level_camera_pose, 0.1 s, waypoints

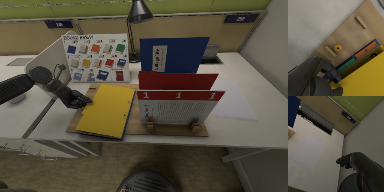R 529 114 94, 0 100 0, 22 0 98, 96, tips 15 -12 123, 21 106 124, 4 106 125, -13 107 122, -28 104 102. L -304 434 334, 88 46 -11, 45 -89 -8, 9, tips 15 -34 124, 23 -58 126, 8 -58 125, -10 -42 57, -22 -41 52. Base. Head 13 40. Camera 498, -3 76 65, 100 4 0
R632528273500600500522500598096t500500500i500500500m500500500r500500500l500500500 L424608333588546489545411492009t500500500i500500500m500500500r500500500l500500500 B500500500 E500500

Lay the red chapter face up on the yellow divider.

R633529274500600500522500598096 L422609334588546489545411492011t500501500i500499500m500499500r500501505l500501503 B500499500
